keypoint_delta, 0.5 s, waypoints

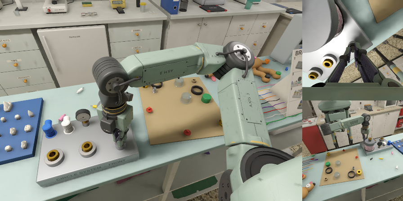R -80 468 303, 0 100 0, 92 0 -39, 9. Base. Camera 558, 4 69 72, 100 -5 0

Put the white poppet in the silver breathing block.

R500507500504501498496501502 B500500500
